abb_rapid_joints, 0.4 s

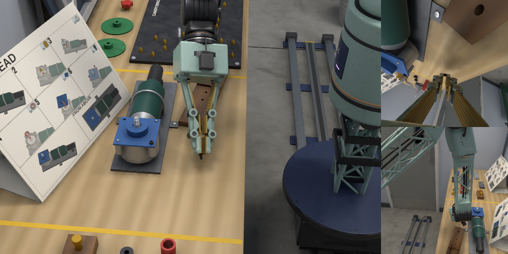R joints -27 49 126 106 50 -9, 538 532 58, -9 77 -63, -94 -26 -19, 8. Torso joints 164. Camera 485 1420 889, 7 -75 -66, -100 -9 0
MoveAbsJ [-26.7,48.9,126.4,106.5,49.7,-8.6], vmax, fine, tool0;
g_MoveTo 8.3;
Set_torso [164.0];

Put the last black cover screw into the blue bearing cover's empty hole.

MoveAbsJ [-25.9,42.8,121.2,90.0,44.2,-18.6], vmax, fine, tool0;
g_MoveTo 0.4;
